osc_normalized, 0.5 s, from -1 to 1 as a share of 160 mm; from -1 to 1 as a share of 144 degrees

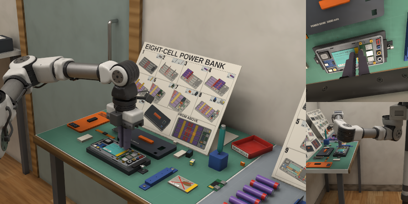R 629 -2 902, 1 0 -100, 26 -97 0, 8. Base. Camera 132 -912 1466, 51 77 -38, 84 -53 3

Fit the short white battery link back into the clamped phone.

[0.000, 0.001, -0.069, -0.003, 0.002, 0.004, 1.00, 0.000, 0.000, 0.000]
